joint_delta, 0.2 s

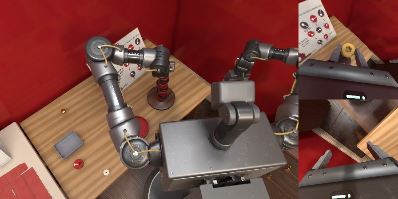R joints 99 44 -113 104 -72 2 150, 505 -328 187, 0 0 -100, 0 100 0, 110. L joints 111 20 -104 124 -70 -35 -5, 569 78 364, 71 -23 -67, -30 -95 1, 42. Torso joints 745. Base. Camera -145 237 1210, 51 -5 -86, -11 -99 -1

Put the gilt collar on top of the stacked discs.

R500500500501500500500500 L486506492505501483500490 B500500500
